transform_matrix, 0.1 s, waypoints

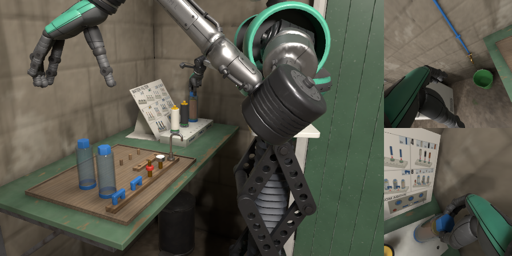R 296 -781 214, 0 0 -100, 32 -95 1, 32, tips 14 24 124, 24 71 125, 6 72 125, -10 40 58, -21 41 53. L 418 426 462, 0 0 -100, -100 0 0, 96, tips 15 12 123, 21 -106 124, 4 -106 125, -13 -107 122, -28 -104 102. Base. Camera 174 944 542, 7 -95 -30, -100 -8 1
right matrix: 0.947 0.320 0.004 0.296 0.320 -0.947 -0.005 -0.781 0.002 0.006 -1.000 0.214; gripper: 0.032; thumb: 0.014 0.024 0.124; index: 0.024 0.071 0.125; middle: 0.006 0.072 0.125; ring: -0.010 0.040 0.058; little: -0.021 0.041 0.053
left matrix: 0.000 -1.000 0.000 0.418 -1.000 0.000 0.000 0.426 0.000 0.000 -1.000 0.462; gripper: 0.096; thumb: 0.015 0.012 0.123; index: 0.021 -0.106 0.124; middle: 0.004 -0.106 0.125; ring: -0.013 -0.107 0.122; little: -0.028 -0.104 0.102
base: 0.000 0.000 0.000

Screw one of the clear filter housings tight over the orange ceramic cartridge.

right matrix: 0.951 0.308 0.003 0.297 0.308 -0.951 -0.004 -0.781 0.002 0.005 -1.000 0.213; gripper: 0.018; thumb: 0.015 0.027 0.124; index: 0.024 0.070 0.125; middle: 0.006 0.070 0.125; ring: -0.010 0.041 0.060; little: -0.020 0.041 0.054
